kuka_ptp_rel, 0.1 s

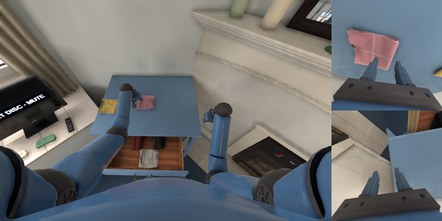R joints 10 3 116 3 -104 -9, 488 -276 288, 27 0 -96, 0 100 0, 44. L joints 3 33 59 7 -72 -2, 708 219 227, 36 -10 -93, -1 99 -11, 46. Torso joints 679. Base. Head 0 56. Camera 100 0 988, 56 0 -83, 0 -100 0

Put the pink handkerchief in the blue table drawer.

R: PTP_REL {A1 0.00, A2 -0.06, A3 0.11, A4 0.00, A5 -0.02, A6 0.00}
L: PTP_REL {A1 -0.06, A2 0.72, A3 -1.53, A4 -0.02, A5 0.34, A6 0.01}
